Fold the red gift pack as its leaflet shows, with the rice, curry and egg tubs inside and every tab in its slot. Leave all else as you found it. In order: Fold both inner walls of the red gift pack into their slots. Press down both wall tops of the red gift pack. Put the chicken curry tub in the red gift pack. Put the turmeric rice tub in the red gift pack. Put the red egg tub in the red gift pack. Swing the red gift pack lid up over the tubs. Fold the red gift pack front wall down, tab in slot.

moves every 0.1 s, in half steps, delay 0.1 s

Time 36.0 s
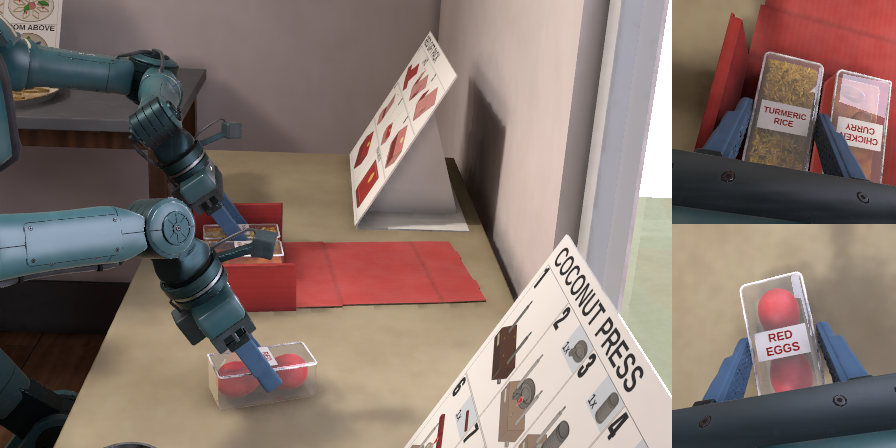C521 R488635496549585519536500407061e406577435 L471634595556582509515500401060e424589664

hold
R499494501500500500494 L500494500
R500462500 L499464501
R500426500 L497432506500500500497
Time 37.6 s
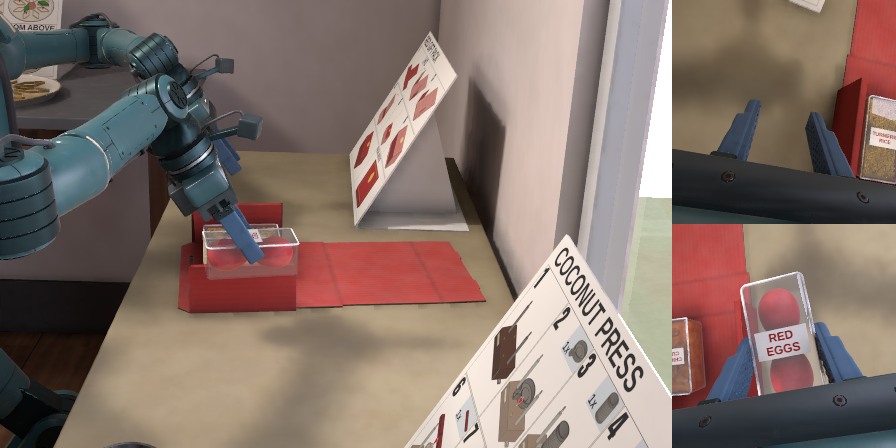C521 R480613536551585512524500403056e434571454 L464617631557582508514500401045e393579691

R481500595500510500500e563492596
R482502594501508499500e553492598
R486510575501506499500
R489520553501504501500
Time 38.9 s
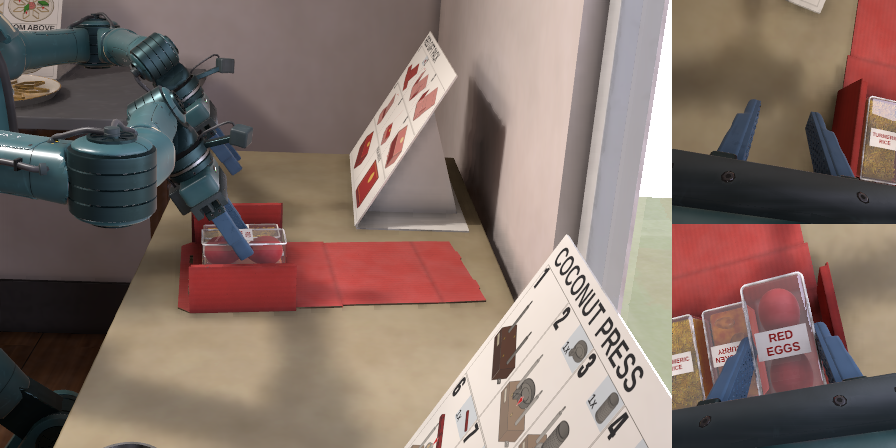C521 R476626562553585507515500401056e451575483 L464617632557582508515500401045e394579691

R500536500500500500510
R500518500500500500504
hold
hold
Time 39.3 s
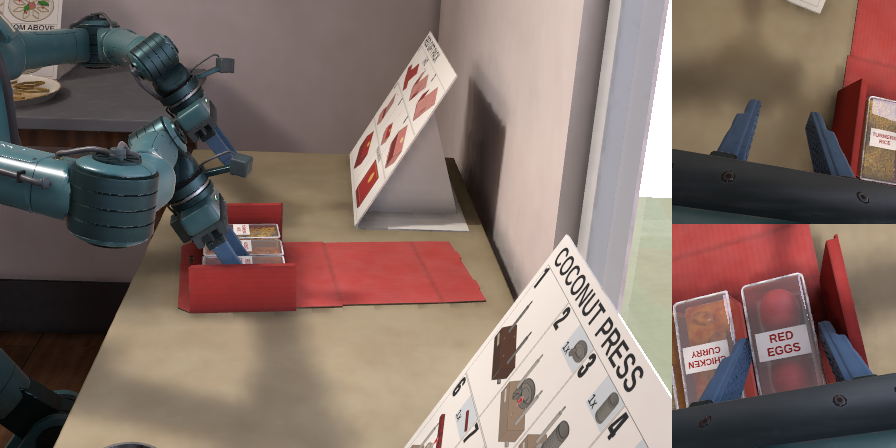C521 R476634562553585508515500401060e450580483 L464617632557582509515500401045e394579691

hold
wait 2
R500462500e501474496
R503426500501498499494e501454493
R517428497503492497500 Le500498500
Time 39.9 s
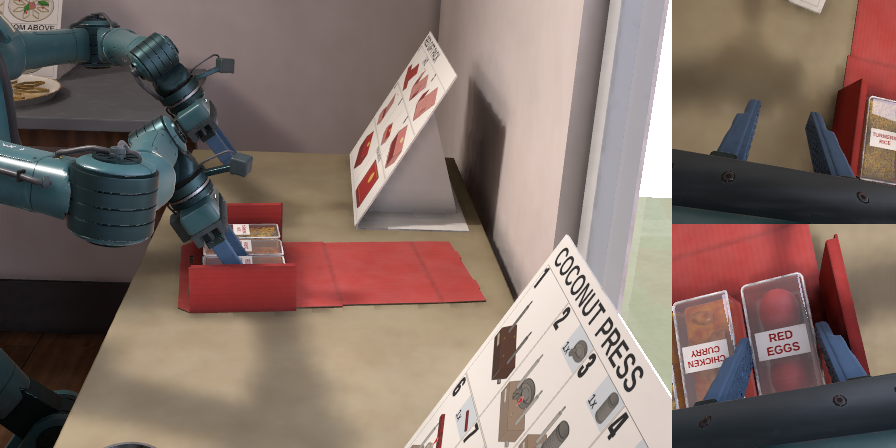C521 R476631562552585507515500401060e451578483 L464617632557582509515500401045e394579691

R535458492504484493490
R553480487505476489500
R560496486507472487490
R566502486508470486500
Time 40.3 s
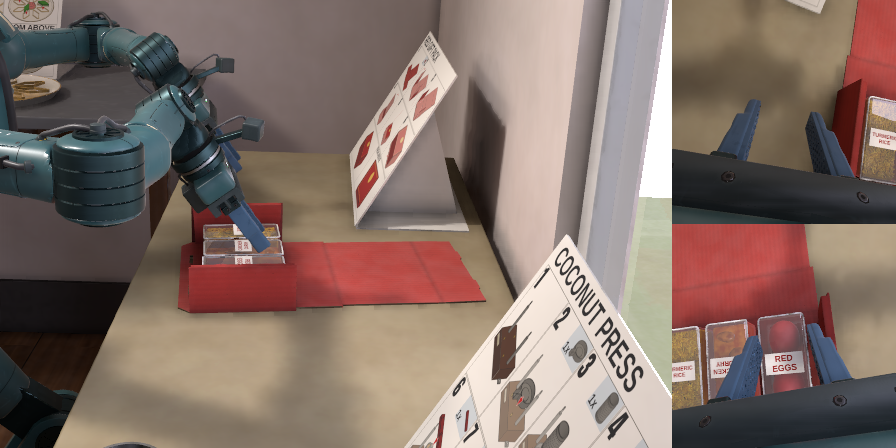C521 R484620560556581518528502404040e447573474 L464617632557582508515500401045e393579691

R568504484508470486490
R568504484510470484500
R565504484510470484490
R563504486508470486500
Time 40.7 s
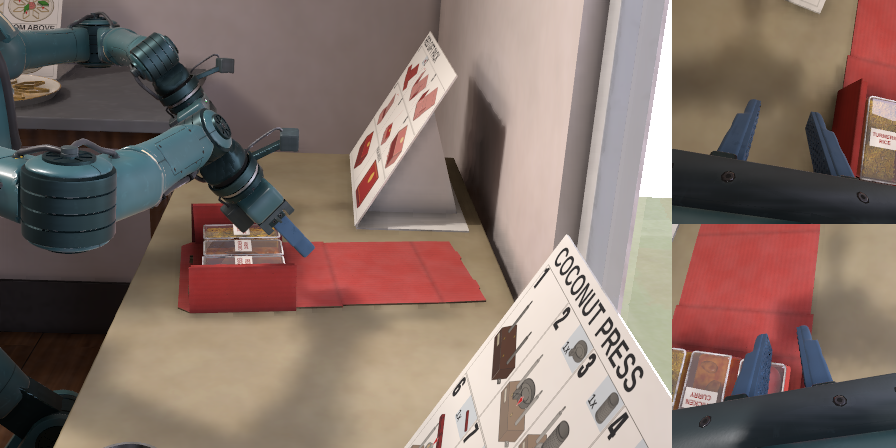C521 R499621557558573536550503413022e442576465 L464617632557582508515500401045e393579691

R565504484508470486491 L500502494500500500493
R563504486508470486500 L498504470501500496500
R562504484508470486492 L496508441501500493489
R559510487508472486500 L494508431500500492500e556510468
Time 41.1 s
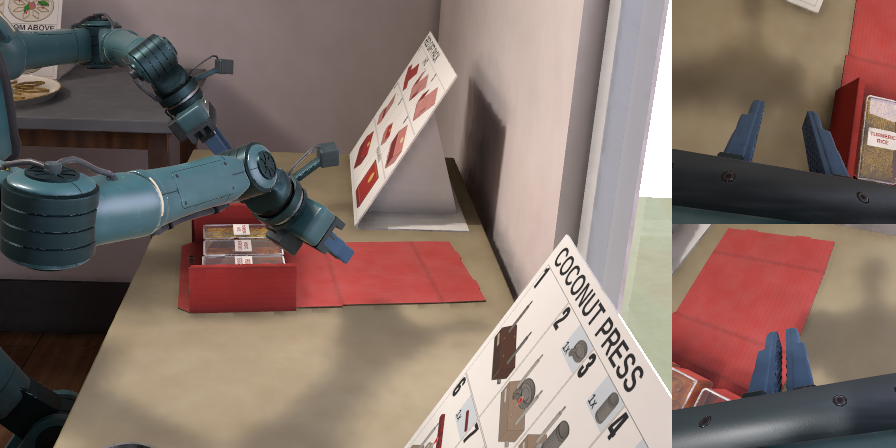C521 R513622554555565553568502427002e441578463 L464618627559581509515500401034e399580688

R559518490510474487500 L496508435500500492494e556510462
R559528496510476487500 L497506436503500491500e557510460
R559536499512476487500e509586539 L496508435501500493500
R545538502512480490500e501594542 L496506449501500493500
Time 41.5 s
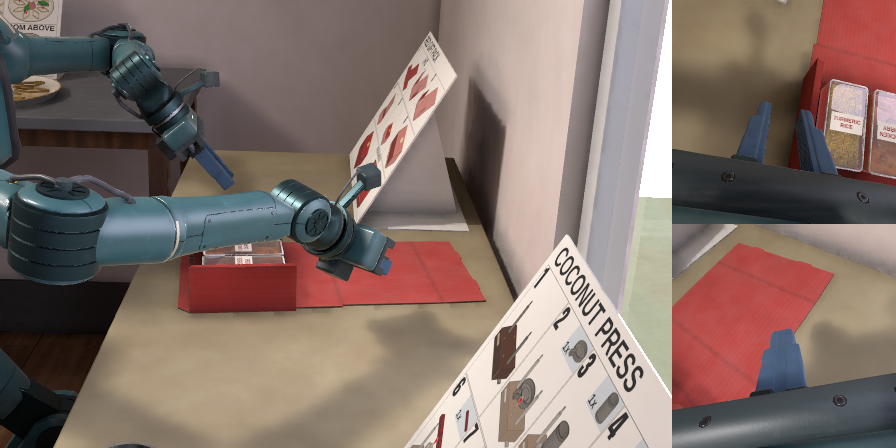C521 R526627552549555568581500442000e442589468 L463620612563577510515500401026e411582679

R523526499e499556527 L498504473
R504504501501496496500
hold
R500500500500500500500
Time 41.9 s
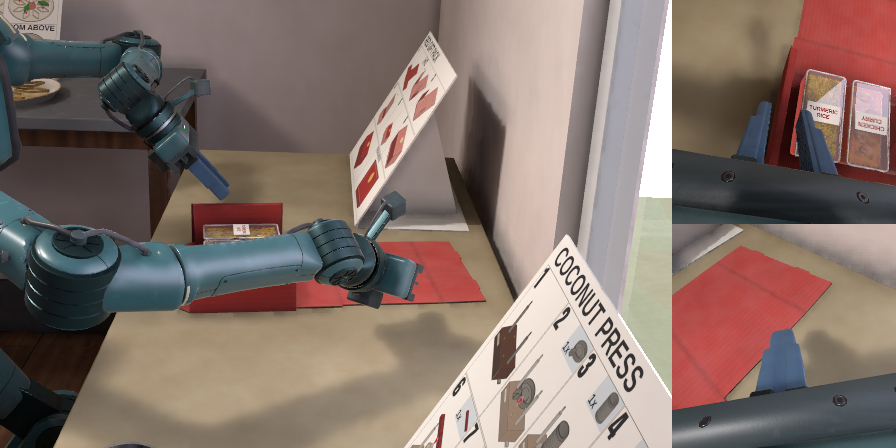C521 R531631552545550574585500448000e442596472 L462620607565575510515500401026e414583676

hold
R501510501 L503506500500500500497
R506534503 L507520501500500500497
R509548505 L513532501
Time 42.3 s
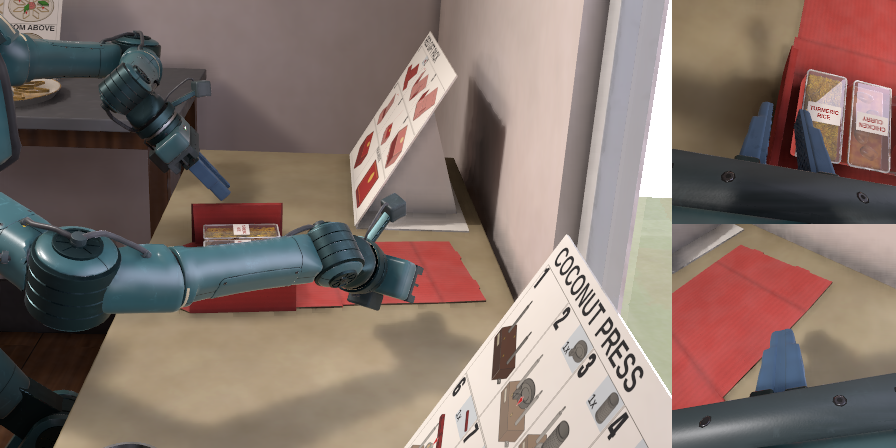C521 R531633552545550574585500448000e442597472 L463621607565575510515500401023e414583676

R504532504 L514536502
L513536501500500500497
L513536501
L513530501
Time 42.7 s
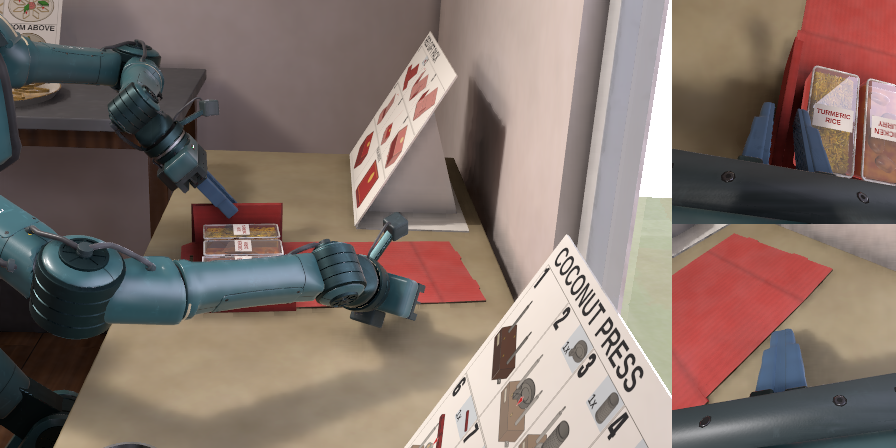C521 R532638553545550574585500448000e442600475 L466630608565575510515500401020e413588676

L507516501
hold
hold
L500500500500500500480
hold
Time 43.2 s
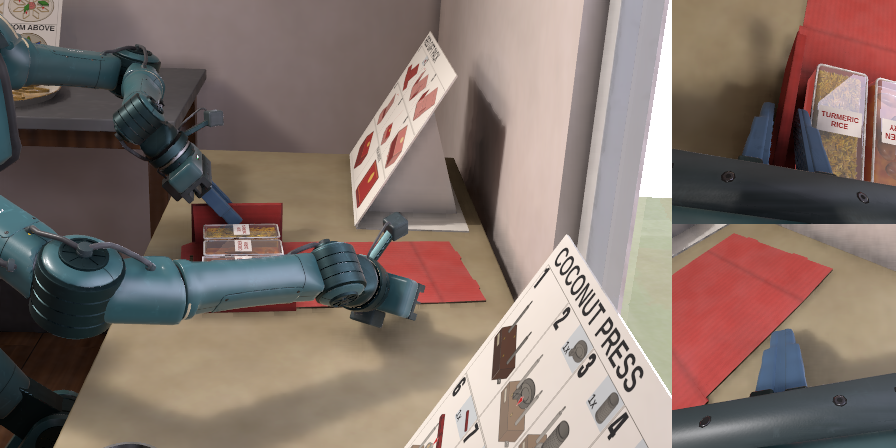C521 R532638553545550574585500448000e442600475 L467632608565575510515500401020e413589676

hold
hold
hold
hold
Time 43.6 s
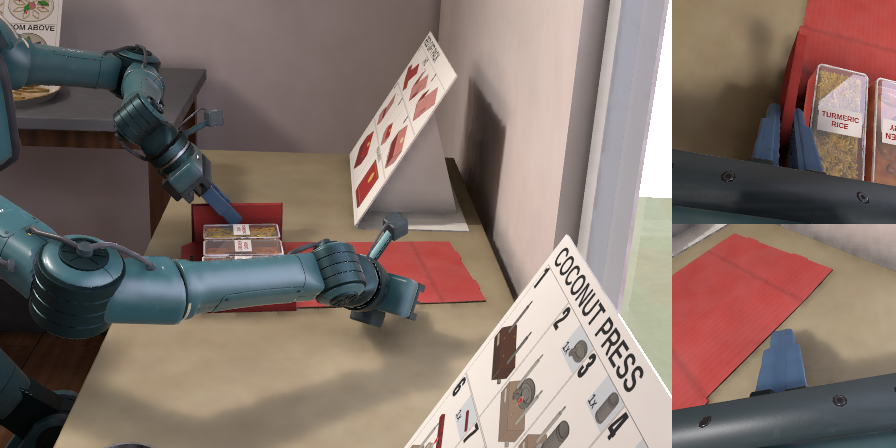C521 R532638553545550574585500448000e442600475 L467632608565575510515500401009e413589676

hold
hold
R501500501 L497494500501500493500
L494490500502500486500
R500500503 L493486499502500480500
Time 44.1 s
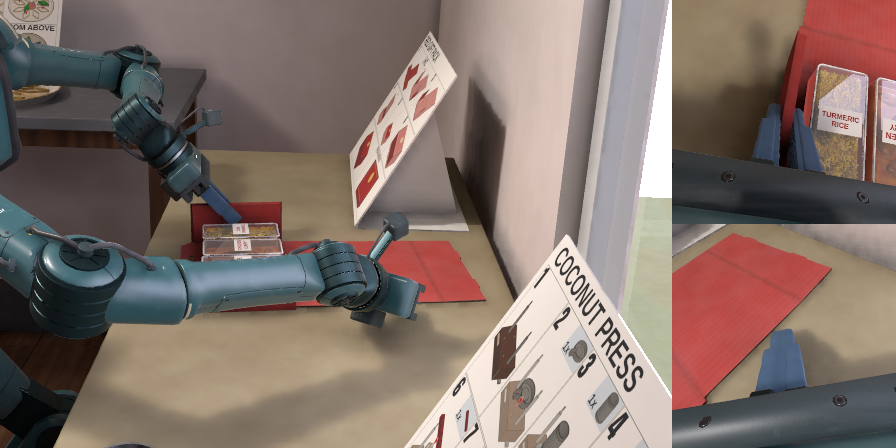C521 R532638553545550574585500448000e443600475 L467631608568573510515500401009e413589676

L493486499502500480500
R500500503 L494486497502500483500
R499500507 L494488497501500484500
R502500524500496500500 L494490497501502487500
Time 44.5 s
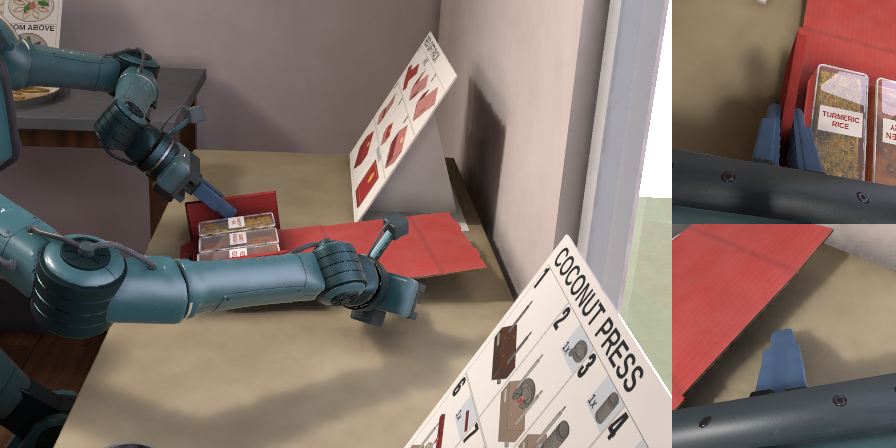C521 R532638554545550574585500448000e443600475 L465629608575565512515500401009e412590676

R504498542500494500500 L496492499501500490500
R507494548500492500500 L500498500500500497500
R508490544500490500500 L504502498499500504500
R513476529500486500500 L510510501499500516500
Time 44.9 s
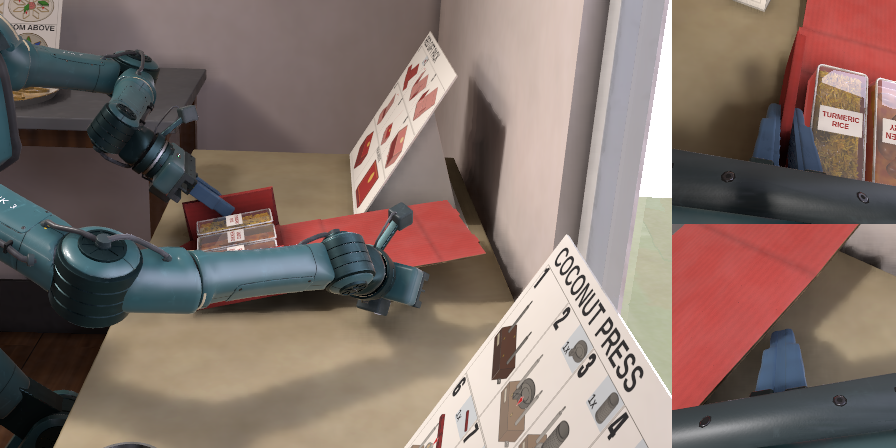C521 R533637563540550577588500453000e446600484 L465629608576564512515500401009e412591676

R515460519500484500500 L513518501496500524500e506484500
R504442510500484500500 L510518501496500524500
R490426507500484500500 L506512497496498516500
R477414501500484500500 L500506497497496509500
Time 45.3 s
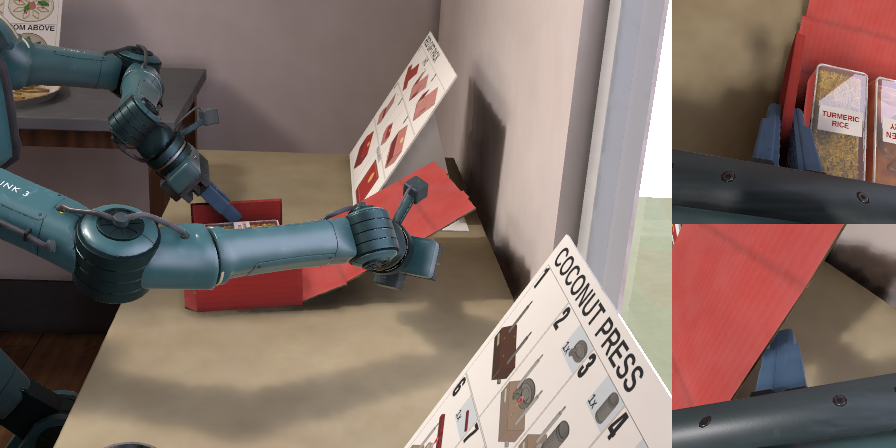C521 R534628566532550580593500463000e449597489 L467632608567573512517500401009e413589676

R467410499500486500500 L499502499500496506500
R456414497500486500500 L499502499500496503500
R446418496499486501500 L499500499
R440422493497486500500
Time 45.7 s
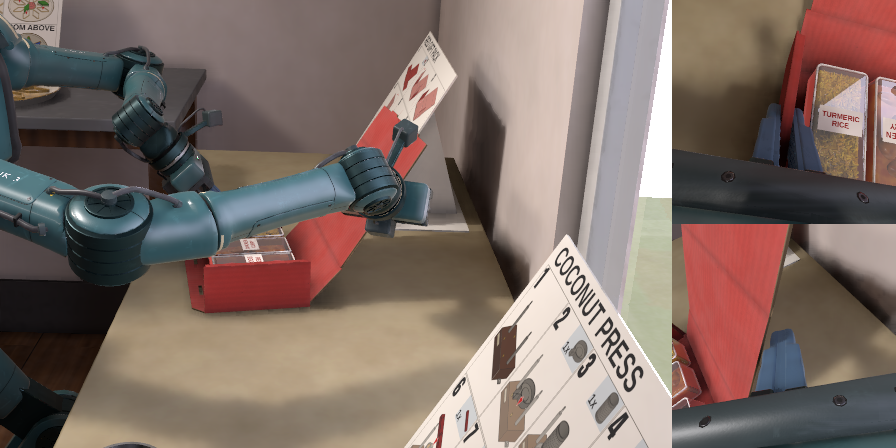C521 R525607565522551583597500474000e449587481 L467632608565575514521500402009e415589674

R433428492497488500500
R428436492496488502500
R426442490496488502500
R422452489496488502500
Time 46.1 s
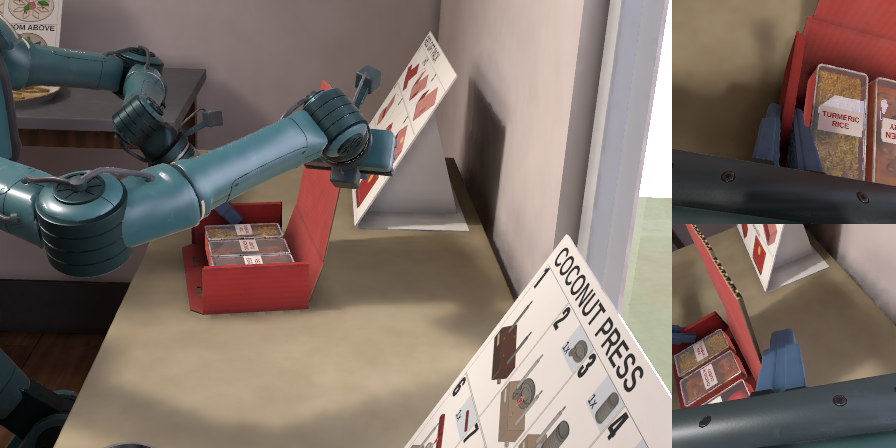C521 R510592563515553583599500483000e445581471 L467632608565575514521500402009e415589674

R420462488497490503500e473476453
R418468488496492502500e472476454
R416474489496492502500 L500500500500498500500
R421486491496494502500
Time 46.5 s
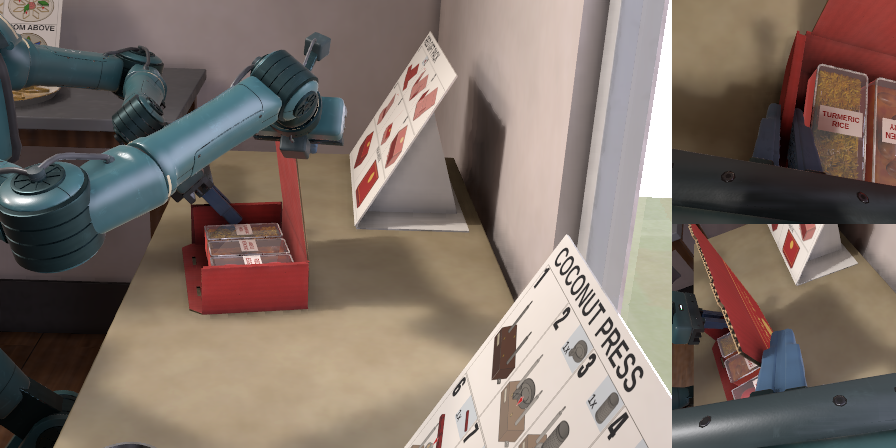C521 R492585560509556582599500489000e439577461 L467632608565575514521500402009e415589674

R425498495493494502500
R426506496493496502500
R431510497493498502500 L501500501500498500510
R438514496493496502500 L501500501501502501503
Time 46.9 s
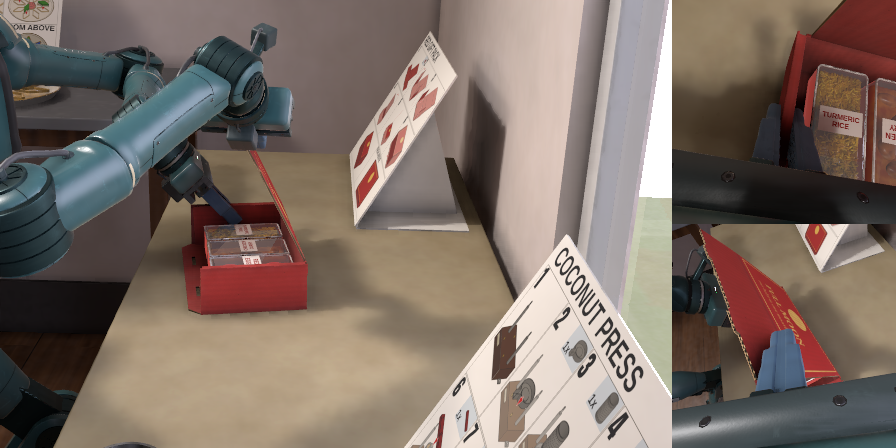C521 R476586559507560580600500491000e434575454 L467632608565575513520500402009e415589674

R448514497493496502500 L500500500501506501512
R460514495494496500500 L497498500500508500500
R472512498496496502500 L494494500500508500512
R480512498496498502500 L487484499
